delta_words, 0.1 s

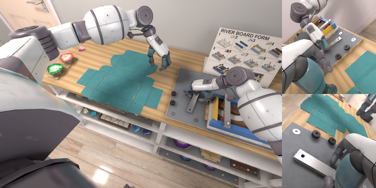R 303 648 436, 0 100 0, -87 0 50, 21, tips 24 30 133, 25 87 135, 9 54 93. L 90 530 578, 0 100 0, -84 0 55, 34, tips 21 -31 154, 30 -85 155, 5 -85 155. Base. Camera 675, 0 81 59, 100 0 0

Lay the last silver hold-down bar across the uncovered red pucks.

R down 12 close 1t500500500i500500500m500500500 L right 0 open 1t499501500i500499500m500500500 B500500500
